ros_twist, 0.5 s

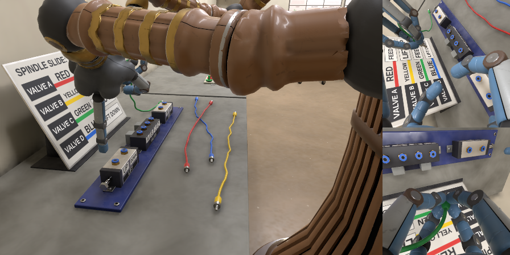R 701 32 219, 11 42 -90, 71 60 36, 8, tips 0 -14 177, 13 0 178, 1 14 178, -14 0 178. L 646 199 230, 11 -81 -58, -99 -6 -11, 27, tips 0 24 163, 142 0 161, 0 -23 163, -146 0 157. Base. Camera 359 854 414, 15 -91 -38, -99 -16 0

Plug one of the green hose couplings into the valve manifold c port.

right_twist: {linear: {x: -0.058, y: -0.073, z: -0.031}, angular: {x: -0.63, y: 0.03, z: 0.03}}
right_gripper: {position: 0.000}
right_thumb: {thumb_x: 0.000, thumb_y: 0.003, thumb_z: -0.002}
right_index: {index_x: -0.003, index_y: 0.000, index_z: -0.004}
right_middle: {middle_x: 0.000, middle_y: -0.003, middle_z: -0.004}
right_ring: {ring_x: 0.004, ring_y: 0.000, ring_z: -0.004}
left_twist: {linear: {x: -0.088, y: 0.003, z: -0.010}, angular: {x: -0.09, y: -0.12, z: 0.07}}
left_gripper: {position: 0.027}
left_thumb: {thumb_x: 0.000, thumb_y: 0.000, thumb_z: 0.000}
left_index: {index_x: 0.000, index_y: 0.000, index_z: 0.000}
left_middle: {middle_x: 0.000, middle_y: 0.000, middle_z: 0.000}
left_ring: {ring_x: 0.000, ring_y: 0.000, ring_z: 0.000}
cmd_vel: {linear: {x: 0.000, y: 0.000}, angular: {z: 0.000}}
